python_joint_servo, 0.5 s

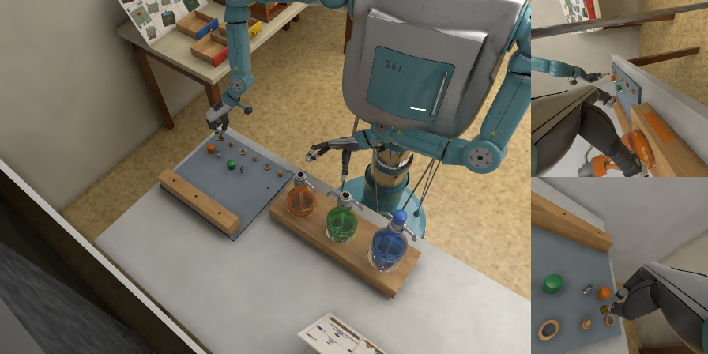R joints 39 86 -101 98 -6 -40 137, 273 -580 835, 4 -4 -100, 69 -72 5, 0, tips 15 36 125, 17 53 126, 6 44 66. L joints 29 6 -101 92 -36 -46 8, 268 -156 852, 80 -15 -57, 19 98 0, 96, tips 16 19 119, 21 -113 121, 4 -113 122. Torso joints 420. Base. Camera 970 132 1896, -46 -35 -82, -50 86 -9
right.servo_j([0.683, 1.497, -1.761, 1.715, -0.110, -0.705, 2.385])
right.gripper.move(0.000)
right.move_thumb(0.015, 0.036, 0.125)
right.move_index(0.017, 0.053, 0.126)
right.move_middle(0.006, 0.044, 0.066)
left.servo_j([0.498, 0.110, -1.758, 1.600, -0.628, -0.799, 0.132])
left.gripper.move(0.096)
left.move_thumb(0.016, 0.019, 0.119)
left.move_index(0.021, -0.113, 0.121)
left.move_middle(0.004, -0.113, 0.122)
torso.move(0.420)
base.move(0.000, 0.000, 0.000)

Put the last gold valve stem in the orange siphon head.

right.servo_j([0.801, 1.504, -1.631, 2.048, 0.138, -0.998, 2.047])
right.move_thumb(0.015, 0.044, 0.123)
right.move_index(0.018, 0.047, 0.125)
right.move_middle(0.006, 0.044, 0.067)
left.move_thumb(0.015, 0.019, 0.119)
left.move_index(0.021, -0.116, 0.119)
